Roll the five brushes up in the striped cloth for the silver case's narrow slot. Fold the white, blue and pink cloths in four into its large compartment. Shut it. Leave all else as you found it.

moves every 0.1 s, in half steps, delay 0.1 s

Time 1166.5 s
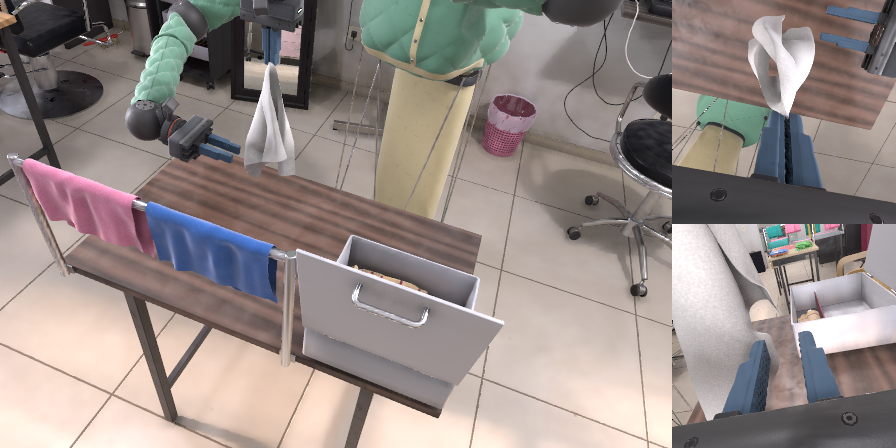C544 R463661469594510468468499405025e410648613 L481614484500600500407500536002e593544427

R517484487500478500500
R522484490500478500500
R527486493500478500500e508492436
R531488494500478500500 L503496503
R538492494500484502500
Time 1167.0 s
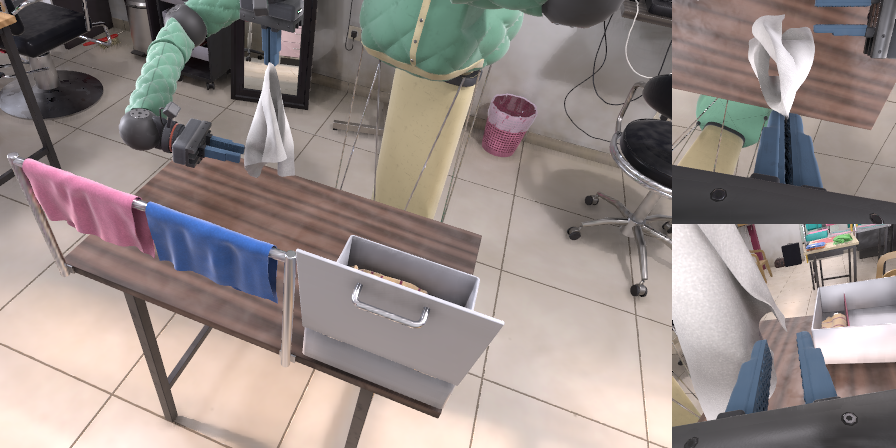C544 R467658466599510487487499401022e412647600 L481614484500600500407500536002e593544427

R544494493500490502500
R550496495
R553498499
R548498500
R535498501e508506483
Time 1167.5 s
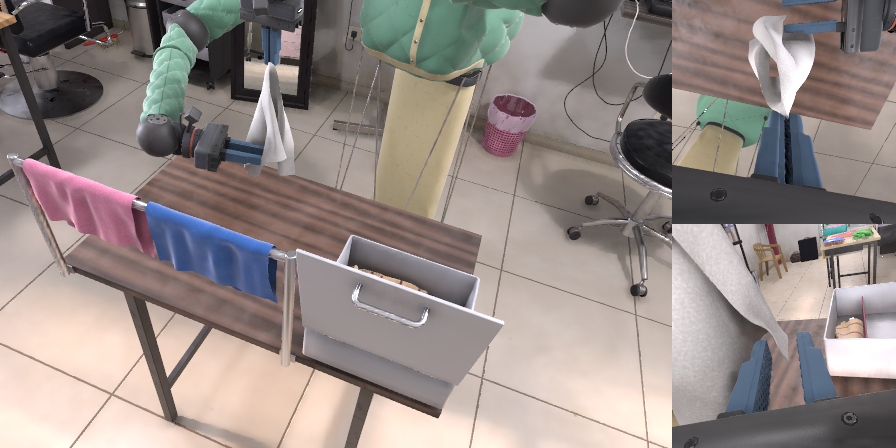C544 R478657464599511495495500400022e414648594 L481614484500600500407500536002e592544427

R519496501e504500484
hold
hold
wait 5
R504498501500500500497
hold
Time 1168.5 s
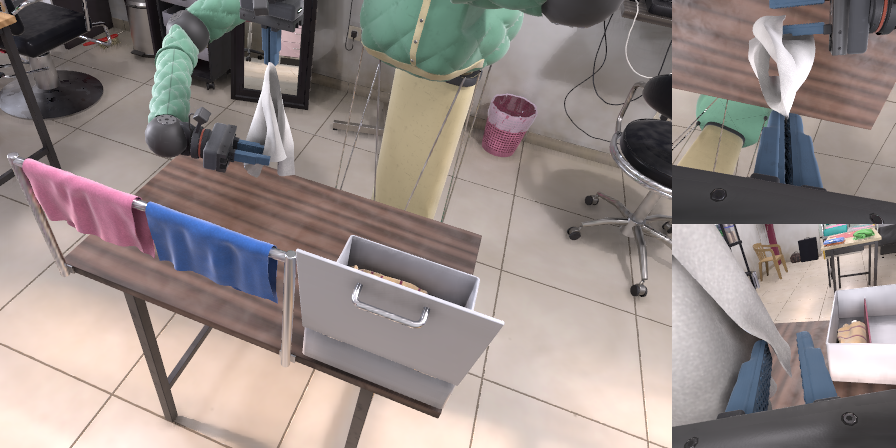C544 R483657465599510495495500400022e414648594 L481614484500600500407500536002e592544427

hold
R502496500500500500497
hold
R502496501500500500497
hold
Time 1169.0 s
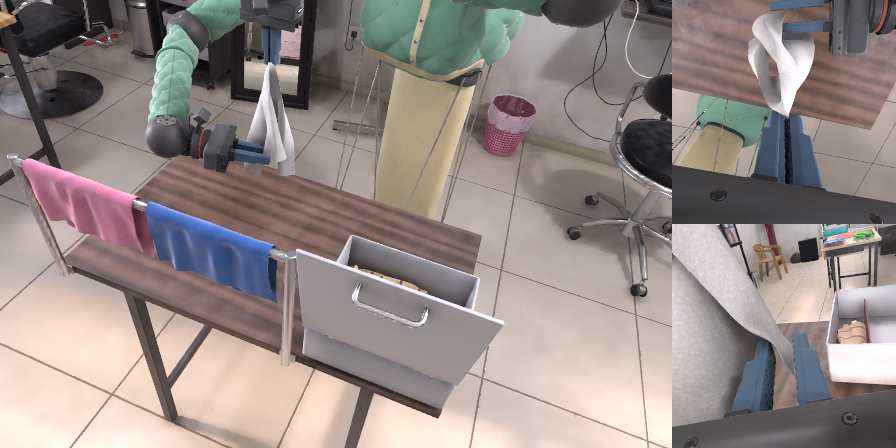C544 R483657464599510495495500400016e415648593 L481614484500600500407500536002e592544427

R502498501500500500497
hold
R504498499500500500497
hold
R504496501500500500497
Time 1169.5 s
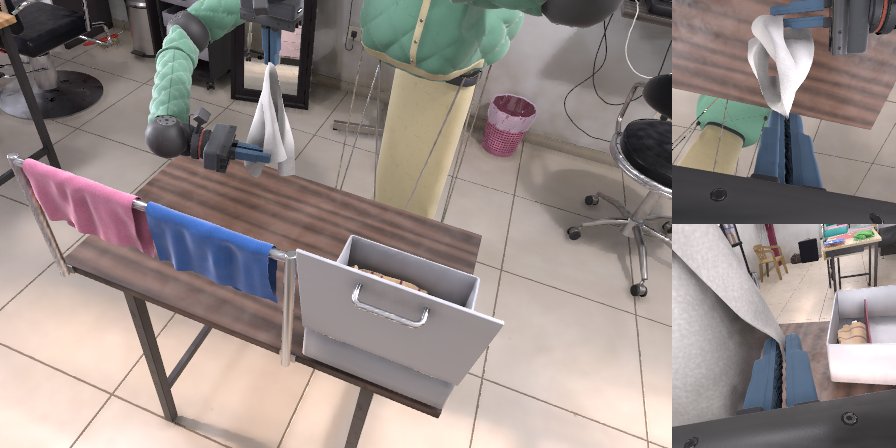C544 R483657465599510495495500400005e415649594 L481614484500600500407500536002e592544427

R502496501
hold
hold
hold
R502498501500500502507
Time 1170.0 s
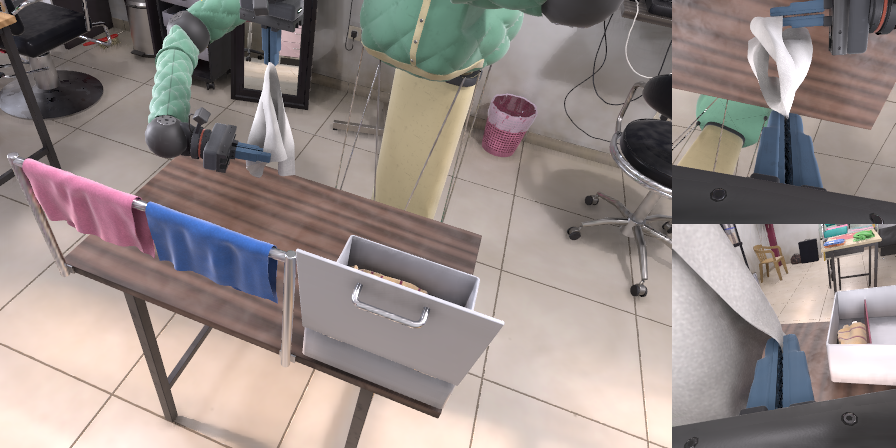C544 R483657465599510495495500400002e415649594 L481614484500600500407500536002e592544427

hold
hold
hold
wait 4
R493498506499500504500 L500498502498502500500
R482500511500502508500 L499498502498508500500
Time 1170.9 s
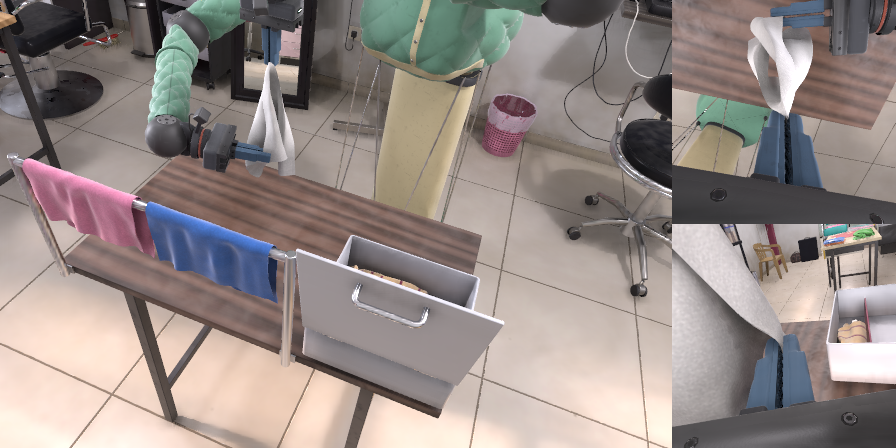C544 R483657465599510495495500400002e414648594 L481614484500600500407500536002e592544427

R470498518501504510500 L497498503500512500500
R462500522501504512500e483476515 L494498501500514500500
R455500524502504516500e478468518 L492500502500518500500
R451500527503504520500e477466522 L492500502500520500500
R443498529502506522500e475464525 L490502502500522500500
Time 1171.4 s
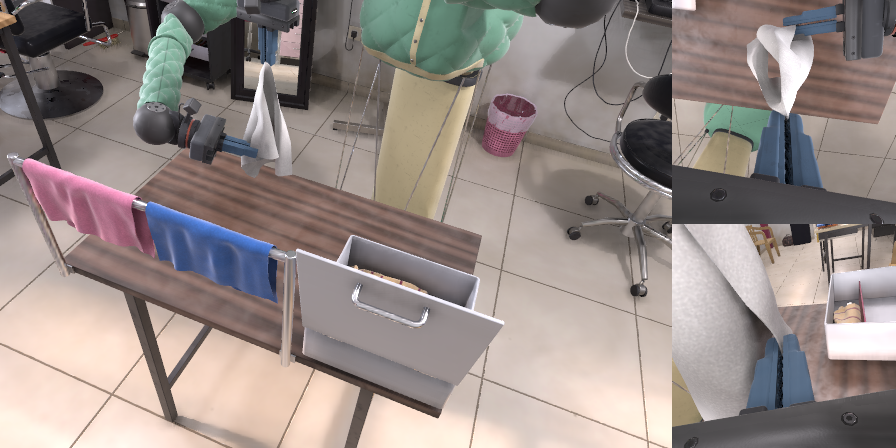C544 R474658469598520492492500400002e410643600 L479614485500600500411500546002e590545427

R440496532502506524500e476462527 L488502501500524500500
R436496533503506526500e476460529 L486504502500528500500
R436496531503506526500e478458526 L485502500500528500500
R435496529505506526500e481460523 L485504500500528500500
R437494527505506526500e483462521 L484504500500528502500
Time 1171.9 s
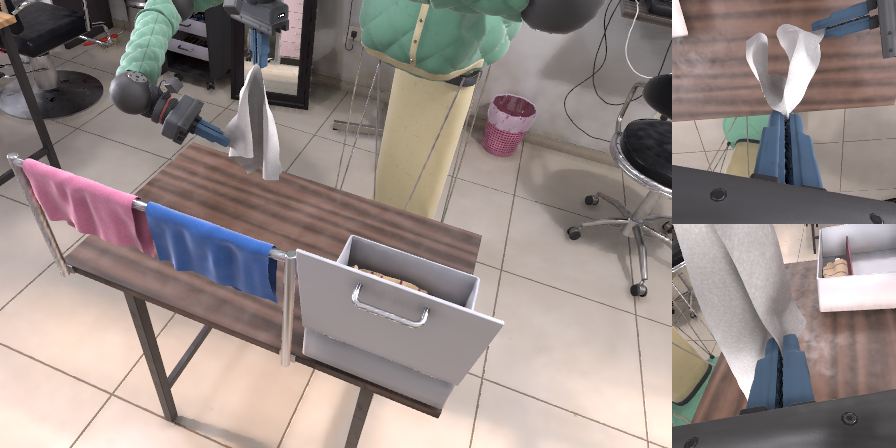C544 R457658477590541487486499401002e402631611 L475616485500600500424500565002e586547428

R437492527505506528500e482458519 L483506498500528502500
R439486526507506527500 L483508498500528500500
R440482526506506525500 L483508498498528500500
R440482526505506526500 L481508497498528500500e474516505
R440480526505506528500 L481508497500528500500e474518505
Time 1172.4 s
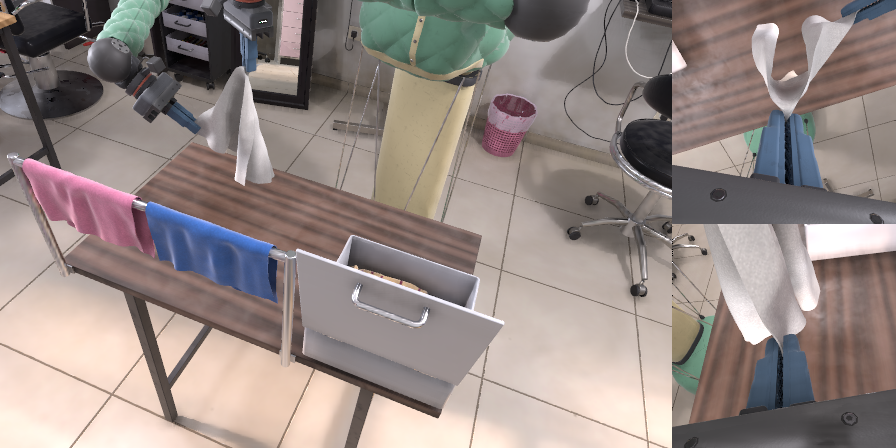C544 R439656484578561485481500402002e397620619 L469618484500600500443500582002e582550428

R444478525507506527500 L481510497500528500500e472520505
R444476523507508527500 L478512495500528500500e470524505
R446476522506508525500 L478512493500528502500e472526505
R446478522506506525500 L476512494500528502500e469522508
R449478519506504525500 L476510496498528500500e469522508
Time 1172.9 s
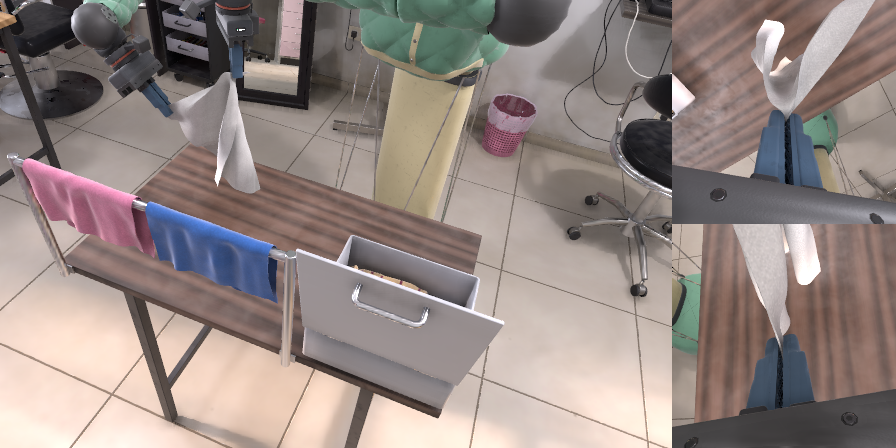C544 R423651490560578484474500403002e394609626 L463622483500600500466500594002e577554429

R447478520507504527500 L475512498498528500500e465528509
R449478519509504527500 L472514497500528500500e465530509
R451478517509504527500 L470516497500528500500e464524511
R450476515509504527500 L468514496500528500500
R452478512509504527500 L468516496500528500500
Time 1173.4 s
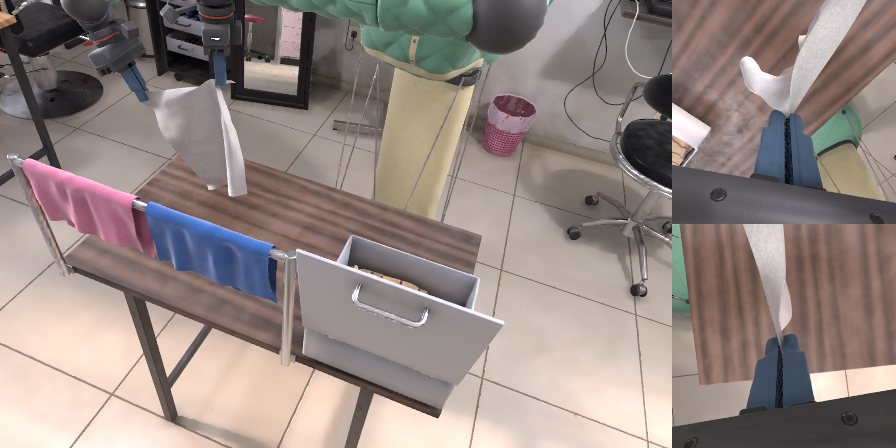C544 R411647494542590487471500404002e392601628 L455626482500600500489500599002e570558431

R453478512509504527500 L468516496500528500500
R457478509508504525500 L468516498498526500500
R461480508508504523500 L470514497498522500500
R463480507507504521500 L471514499500522500500
R469482506507504519500 L475514498500520500500
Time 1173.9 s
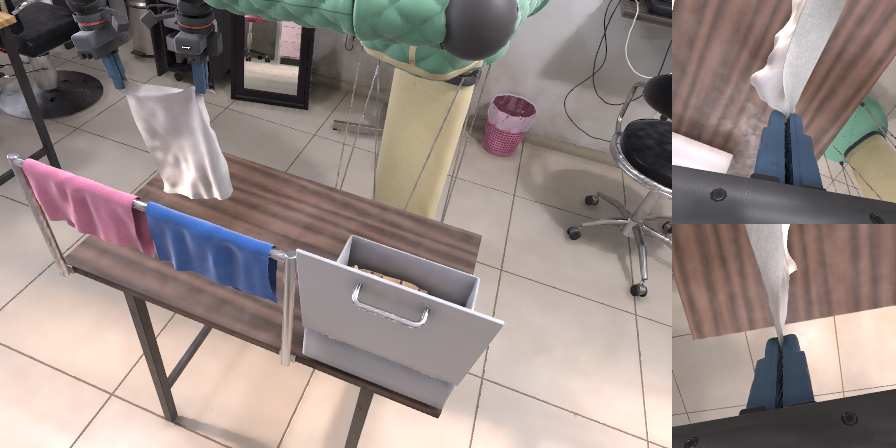C544 R397641497519598494467500405002e392595627 L444631481500600500515500599002e562562434

R472484505506502517500e499488480 L479512497498518500500
R478484504504502516500e499488480 L481510497498514500500
R483484504503502512500e499492482 L484508500500512500500
R484486504503502512500 L487508499500510498500
R488490501502500510500 L491504498500508498500
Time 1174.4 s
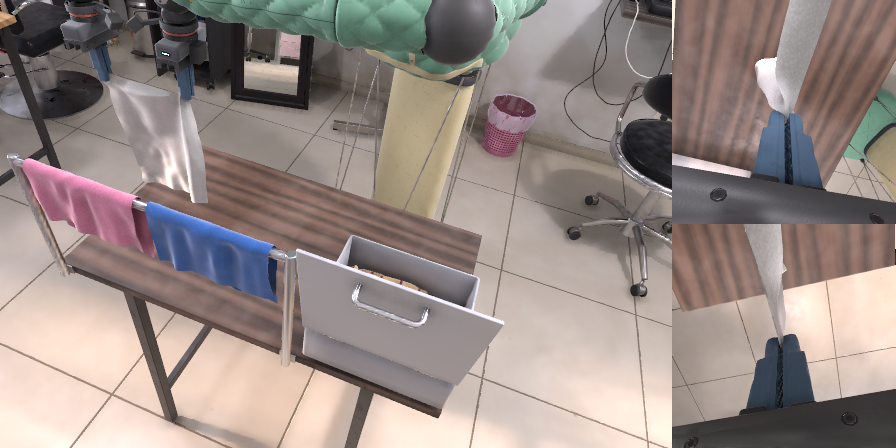C544 R389638498505600498465500406002e391591626 L437635480499600500530500595002e557566437

R492492500502500508500 L494504500500508500500
hold
hold
hold
hold
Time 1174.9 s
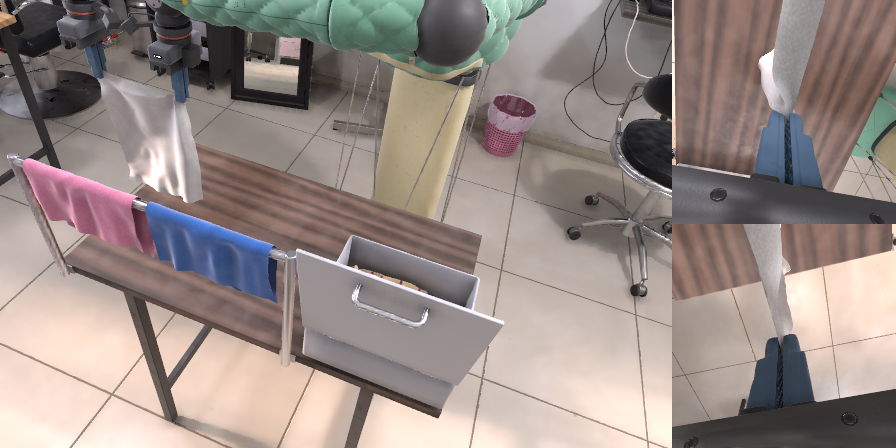C544 R387637498500600499465499406002e391590625 L435637480499600500535500594002e555567438

hold
hold
hold
hold
hold
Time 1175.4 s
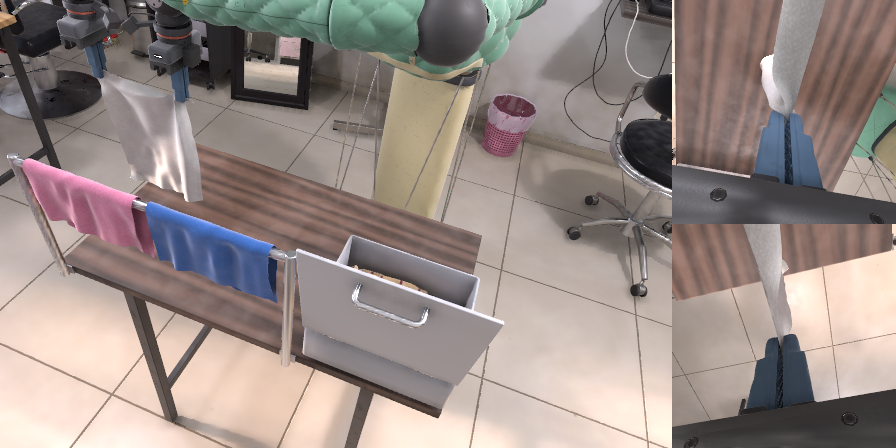C544 R387637498500600499465499406002e391590625 L435636480499600500535500594002e555567438

hold
hold
hold
hold
hold
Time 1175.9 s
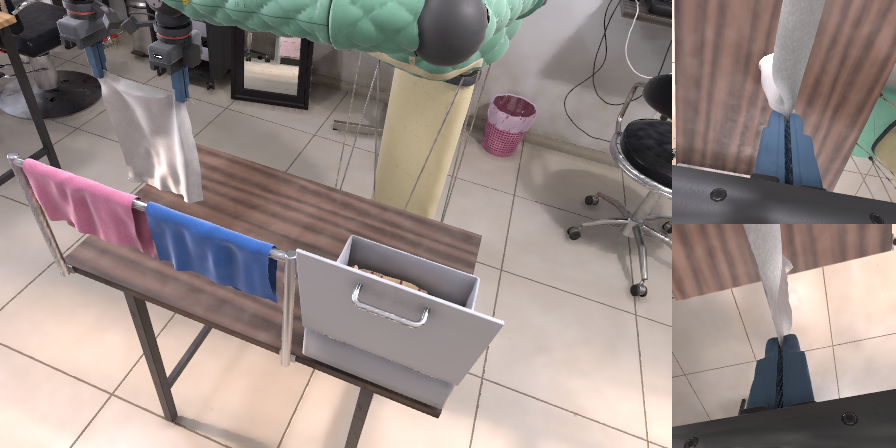C544 R387637498500600499465499406002e391590625 L435637480499600500535500594002e555567438

hold
hold
hold
hold
hold
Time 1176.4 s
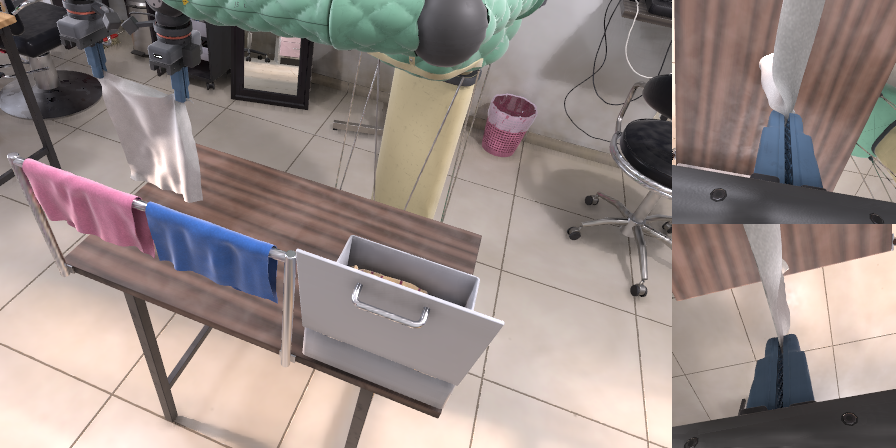C544 R387637498500600499465499406002e391590625 L435637480499600500535500594002e555567438

hold
hold
hold
hold
hold
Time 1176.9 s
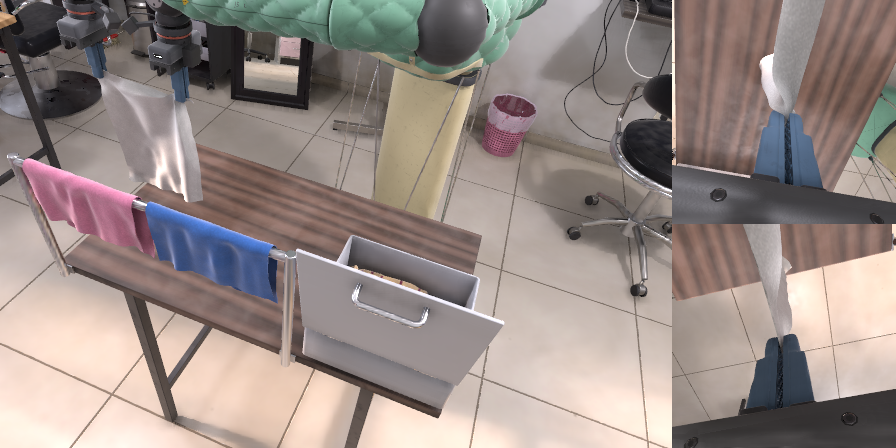C544 R387637498500600499465499406002e391590625 L435637480499600500535500594002e555567438

hold
hold
hold
hold
R505496505 L507498504500494498500
R507498511 L510500508500490498500e482500511
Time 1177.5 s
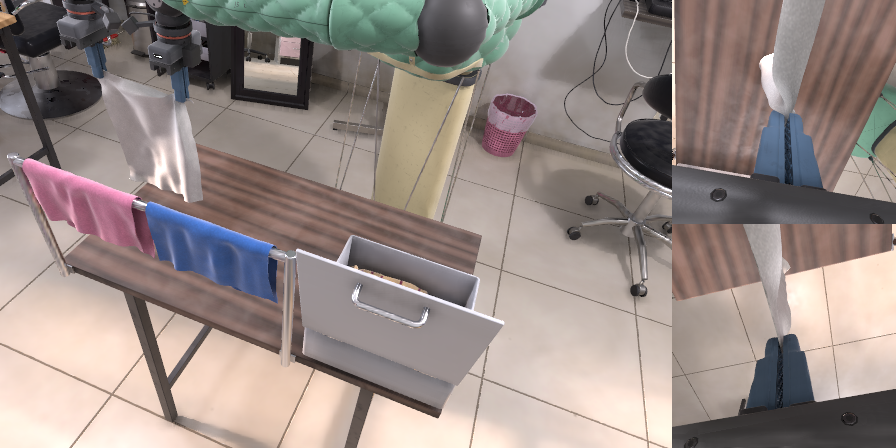C544 R387637498500600499465499406002e391590625 L435637480499600500535500594002e555567438

R508498516 L512500514500486498500e487504507
R509498520 L513500519500482500500e485506508
R510498524 L514500523500476500500e485506508
R513502526 L517504525500474500500e485510508
R513500528 L517502527500472500500e485508508
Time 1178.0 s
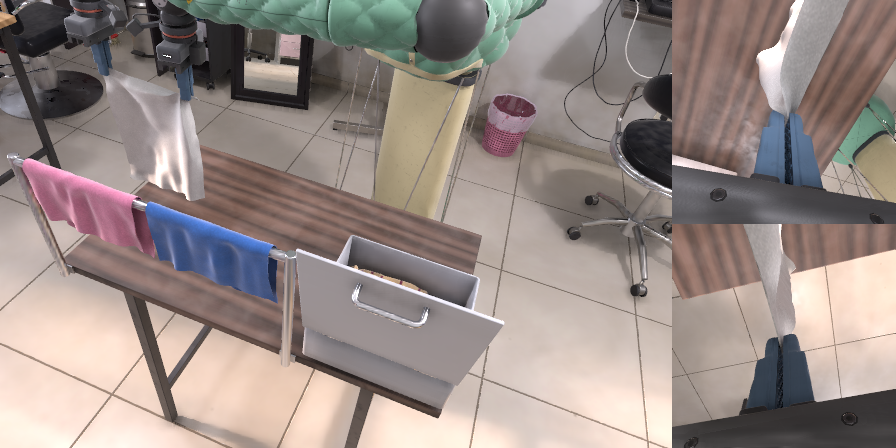C544 R389637503500600499465499406002e391590630 L437638485499600500520500598002e554565438

R513502528 L517504527500472498500e485510508
R514502530 L517502527500472498500
R514502530 L517502527500470500500
R514502530 L518504529500470500500
R513500528 L518504529500472500500
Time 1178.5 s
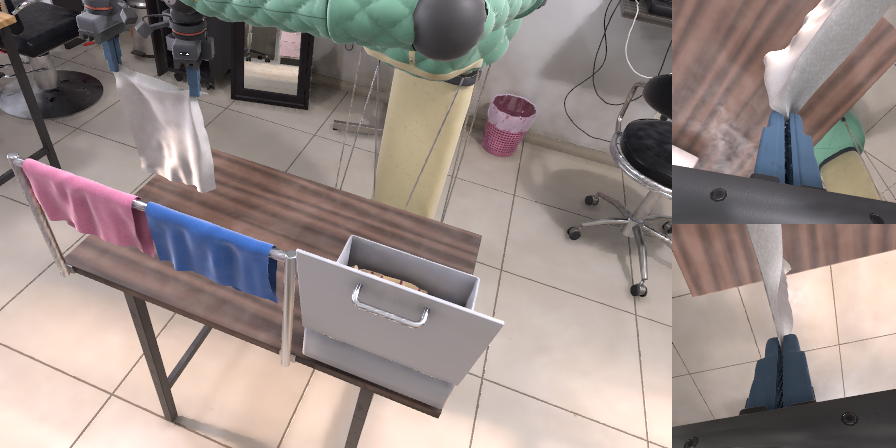C544 R391639510500600499465499406002e391590637 L439639492499600500495500600002e554565439

R515500527 L517502527500472498500
R513500528 L517502527500470498500
R514500530 L518504529500472500500
R514500530 L518504529500472500500e487502507
R513502528 L517504527500472500500
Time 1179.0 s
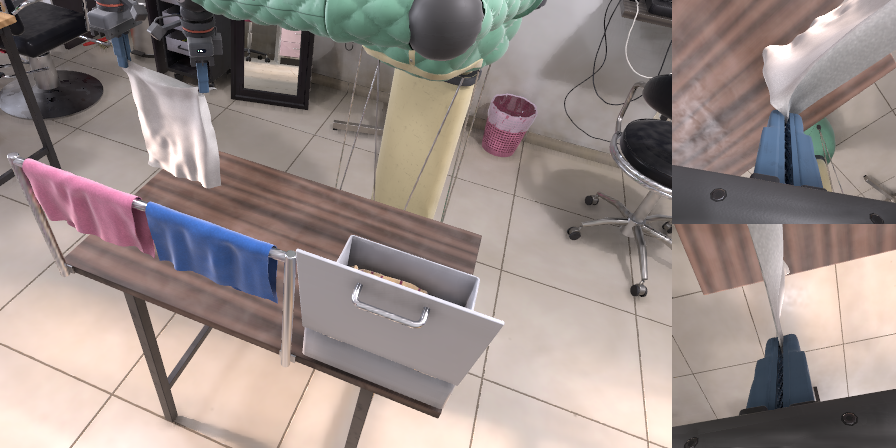C544 R394639518500600499465499406002e392590644 L442641500499600500471500596002e553566439

R513502528 L517502525500472498500
R513502526 L516502523500474498500
R510500522 L514502521500478500500
R507498519 L513502517500482500500
R506498517 L512500514500484498500
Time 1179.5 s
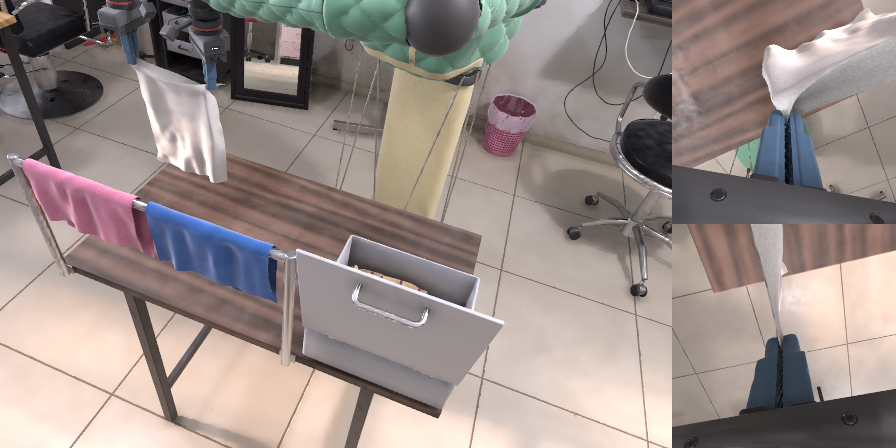C544 R397641524500600499465499406002e393590650 L445642506499600500451500587003e552565440

R507498513 L511498512500486498507
R504498509 L510498508500490498500
R503496505 L509498504500494500500
hold
hold
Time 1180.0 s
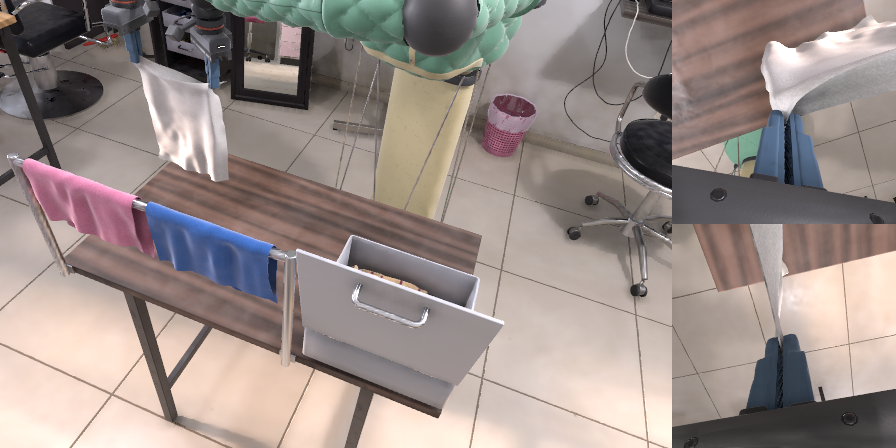C544 R398641526500600499465499406002e394590653 L446643508499600500444499583003e551565440

hold
hold
hold
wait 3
R501498512 L506498509500502498500
R502498524 L505498521500504498500
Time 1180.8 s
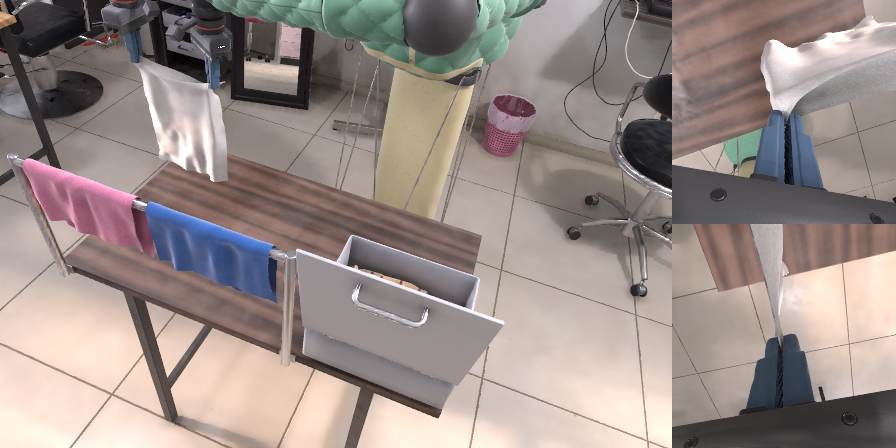C544 R398641526500600499465499406002e394590653 L446643508499600500444499583003e551565440

R503498534 L506498533498506499500
R505498536 L507498537498508499500
R508502539e506494525 L510498541500512500500e475506517
R511510536 L514502540500512500500e475508517
R510522522 L514516531500508500500e479514514
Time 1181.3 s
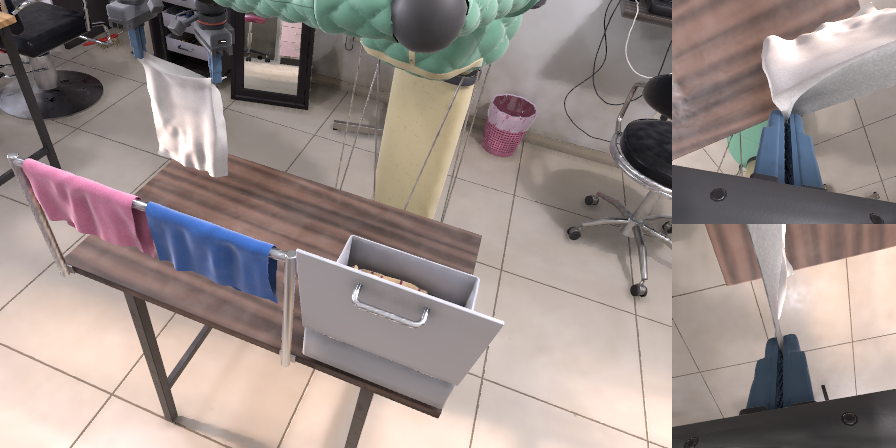C544 R398641534500600499465499406002e395588661 L446643516499600500450500587003e547565443

R503534503 L511532520
R494540477 L502538491
R487538458 L494538467
R485534450 L488538453
R486530452500500500500 L488532452
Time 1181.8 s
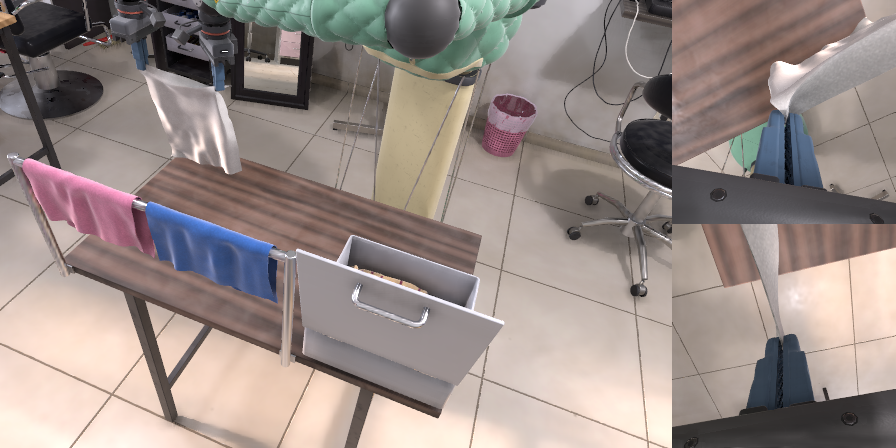C544 R397650532500600499465499406002e395591659 L446651518499600500454500589003e546569443

R486530454 L488530452
R487526456 L488528452e496526501
R487528456 L488530452e493524504
R485530456e493518442 L486530452e495526503
R487534458e494510462 L489534455500500500500e495534503
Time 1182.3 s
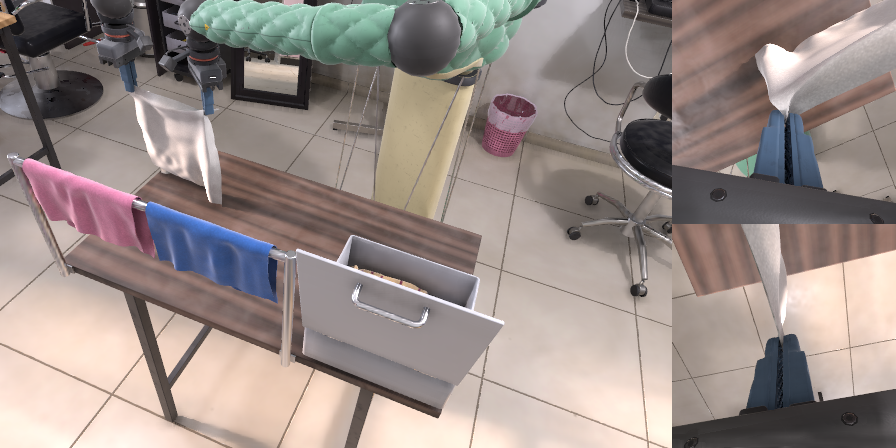C544 R393658521500600500465500406002e393595647 L442659506500600500454500589003e547574442

R485530458e497516447 L489532455e493532504
R488538460e498520461 L490538459e491536506
R488540460e500530442 L490540459e490536509
R488538462 L490540461
R491540463 L490542461
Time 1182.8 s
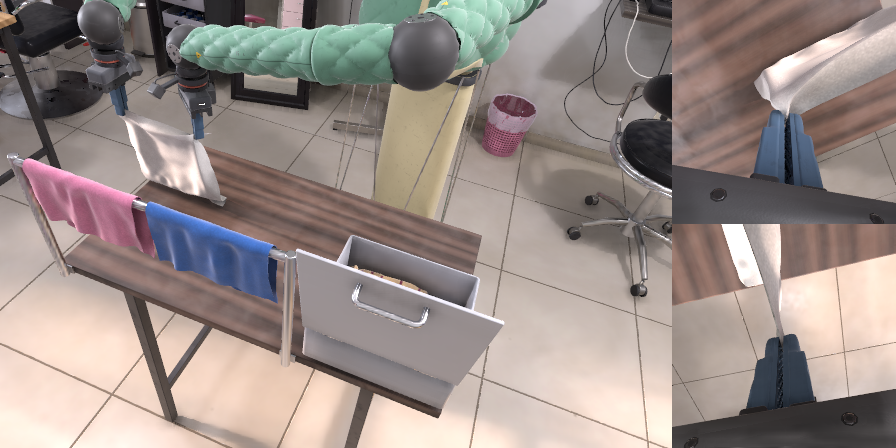C544 R388669509500600499465500406002e392599636 L437670494500600500454499589003e548581441

R489538464 L491540463
R489538466 L493538463
R492534469 L494536467
R493532471 L495534470
R494530475 L495530474e481528515
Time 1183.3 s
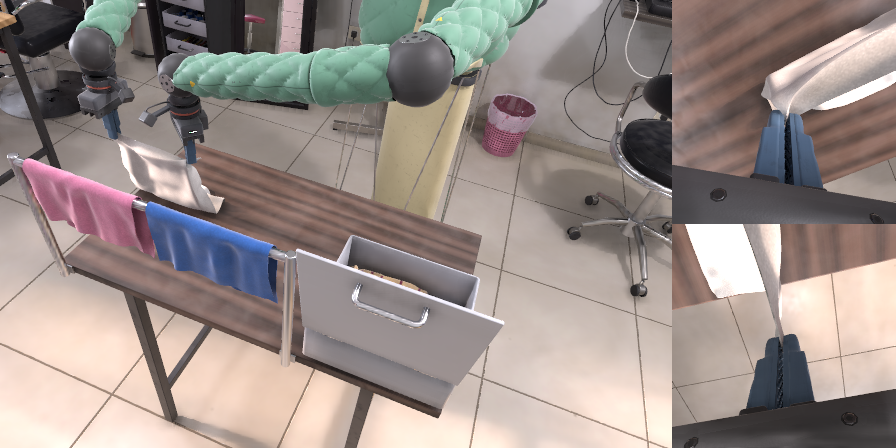C544 R385679500500600500465500406002e393605626 L433681484499600500454499589003e548588442

R495526481 L496526478e481526515
R496522483 L497522480e486524512
R497518486e504514466 L500520484
R499512488e504512468 L501512487
R499506490 L502506491
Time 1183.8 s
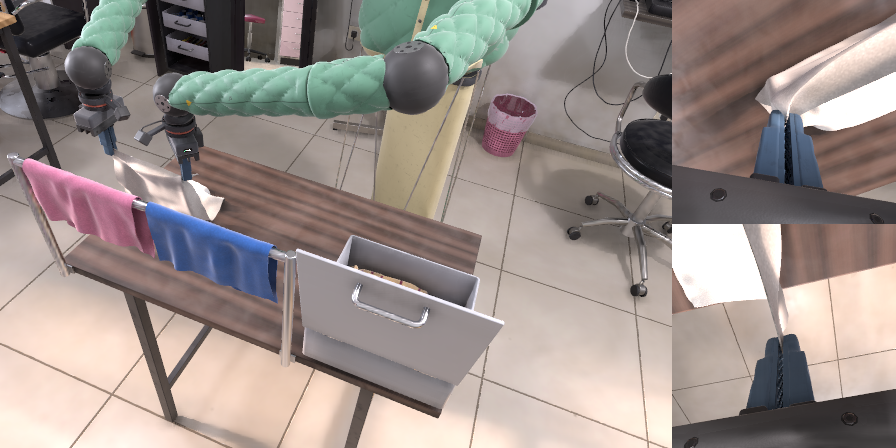C544 R383686495500600500465500406002e394608620 L431688479499600500454500589003e547592443

L505504495
R502498500
hold
hold
hold
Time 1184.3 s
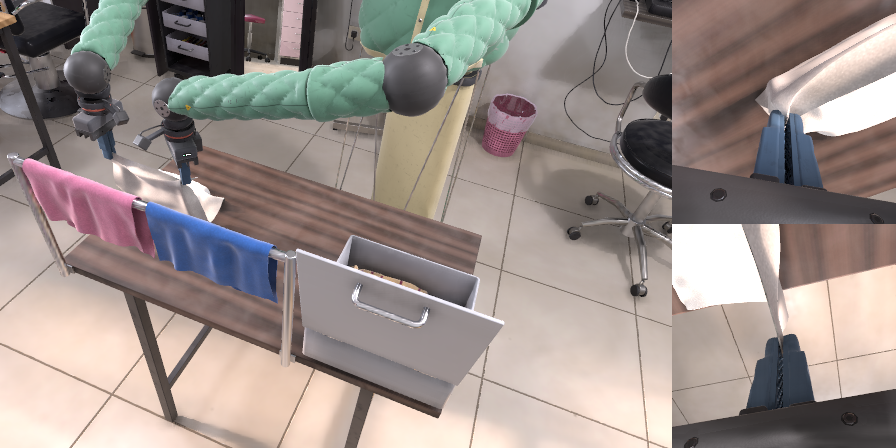C544 R382688494500600500465500406002e394608619 L431690478499600500454500589003e547593443

hold
hold
hold
R502496501496498493500
R502496501494496485500
R502496501491496480500
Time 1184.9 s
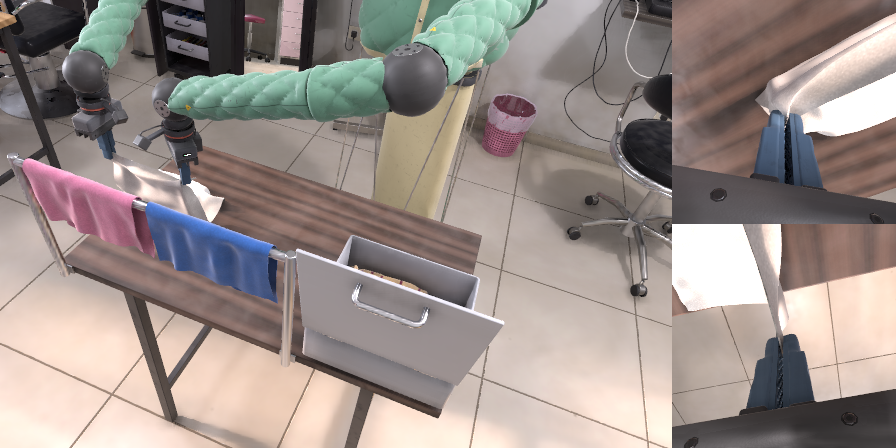C544 R382688494503600498466499406002e394609619 L431690478499600500454499589003e547593443

R502498500490494478500
R502496500491494480500
R502496500494496483500
R502496501496498491500
hold
